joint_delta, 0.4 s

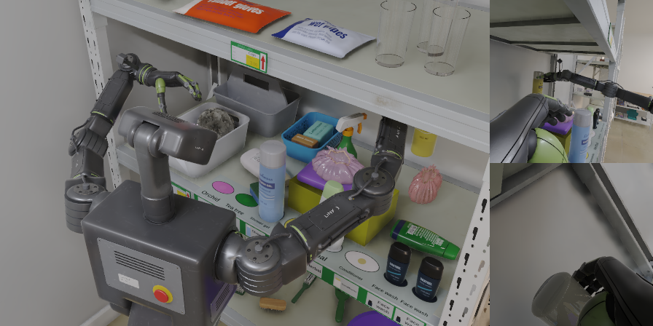R joints 100 33 -88 40 31 -42 139, 813 -432 328, 95 16 -25, 16 -99 0, 60, tips 14 9 124, 20 85 126, 3 84 125, -13 82 121, -27 82 109. L joints 78 41 -37 55 140 -102 -17, 485 227 309, -54 -65 -54, -45 76 -47, 89, tips 15 5 125, 21 -99 126, 3 -98 126, -13 -99 122, -28 -99 105. Torso joints 450. Base. Camera -665 -522 1065, 74 35 -58, 42 -91 -1

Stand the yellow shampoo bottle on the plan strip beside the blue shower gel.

R481427523490485502505485t504542489i500479497m501482496r501492499l500500500 L499501501502501501501499t500500500i500501500m500501500r500501500l500500500 B500500500
